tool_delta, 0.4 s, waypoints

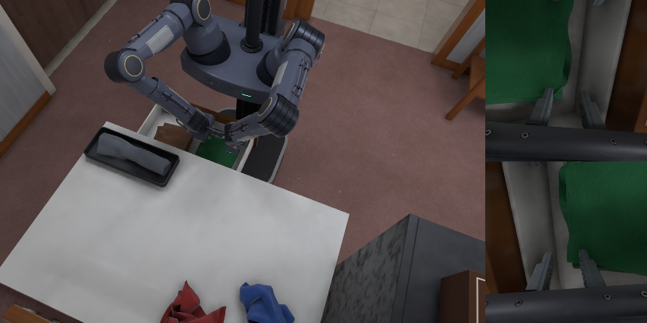R -80 1238 797, 21 91 35, -34 40 -85, 35. L 35 1238 750, 8 91 40, 34 -40 85, 35. Base. Camera 1940, 4 88 47, 100 -5 0

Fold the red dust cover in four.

R501497407479500498500 L501504407520500501500 B500500500
